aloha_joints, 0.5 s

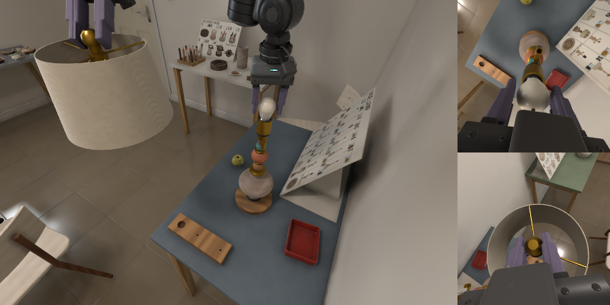R joints 44 0 -19 69 -10 -64 23, 774 -98 1344, 72 9 -69, 14 -99 1, 26. L joints 50 -12 2 36 66 -80 122, 630 201 1150, 0 0 -100, -2 100 0, 53. Torso joints 773. Base. Camera 1105 139 1428, -73 -6 -68, -8 100 0
[0.867, -0.202, 0.044, 0.623, 1.154, -1.392, 2.136, 0.57, 0.768, 0.001, -0.332, 1.200, -0.183, -1.126, 0.395, 0.28, 0.773, 0.000, 0.000, 0.000]

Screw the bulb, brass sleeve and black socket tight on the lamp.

[0.858, -0.194, 0.022, 0.635, 1.132, -1.411, 2.063, 0.38, 0.769, 0.001, -0.332, 1.201, -0.182, -1.125, 0.395, 0.16, 0.773, 0.000, 0.000, 0.000]
